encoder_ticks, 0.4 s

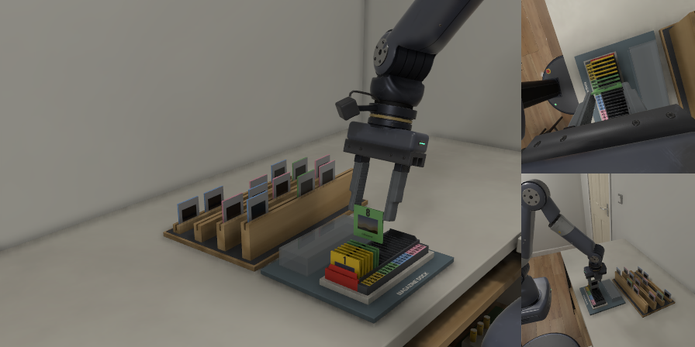R joints 7 33 104 23 50 -121, 429 19 117, -5 31 -95, 99 14 0, 49. Torso joints 540. Base. Camera -107 641 458, 75 -58 -33, -62 -78 -3
2132,2427,3228,2305,2622,669,49,540,0,0,2048

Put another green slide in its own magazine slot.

2133,2479,3238,2334,2563,629,46,540,0,0,2048
